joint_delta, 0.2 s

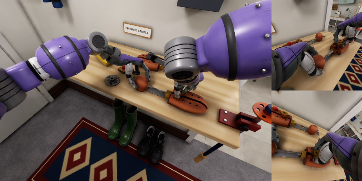R joints 140 23 -120 115 -112 86 -48, 502 -92 55, 0 0 -100, 78 -62 0, 25, tips 10 27 124, 24 66 125, 7 67 125, -11 43 56. L joints 92 40 -65 83 105 -57 -3, 548 59 30, -38 -43 -82, -75 66 0, 48, tips 16 -15 124, 24 -78 125, 7 -79 125, -11 -43 56. Torso joints 378. Base. Camera 178 14 405, 65 12 -75, 18 -98 0

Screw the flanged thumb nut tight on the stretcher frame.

R531590461576383339289504t501498500i500503500m500503500r501499503 L499499498498498500499485t500479496i499510498m500511498r500500500 B500500500
